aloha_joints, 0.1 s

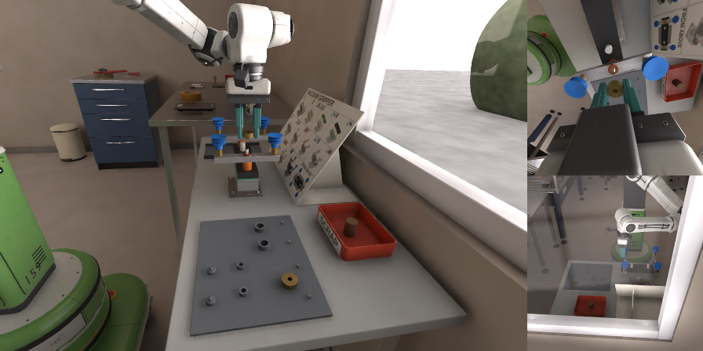R joints -57 64 97 127 -64 -100 -155, 630 -59 211, 0 0 -100, 100 -7 0, 29. Torso joints 561. Base. Camera 564 -649 395, 16 88 -45, 99 -16 3
[-0.994, 1.114, 1.697, 2.210, -1.126, -1.741, -2.706, 0.30, 0.561, 0.000, 0.000, 0.000]

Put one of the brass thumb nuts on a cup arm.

[-1.055, 1.099, 1.759, 2.196, -1.076, -1.701, -2.670, 0.01, 0.560, 0.000, 0.000, 0.000]
